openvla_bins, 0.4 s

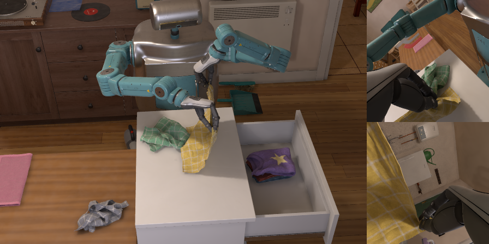R 105 20 1761, 40 91 7, 83 -32 -46, 0, tips 13 40 125, 21 49 125, 4 49 125. L 92 -152 1960, 20 72 66, 96 -28 1, 0, tips 15 -39 125, 21 -49 125, 4 -47 126. Base. Camera 1600, -2 -76 -65

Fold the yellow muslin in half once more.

155 141 141 128 135 117 0 128 128 128 128 128 128 128 128 128 154 142 141 129 132 123 0 128 128 128 128 128 128 128 128 128 128 128 128
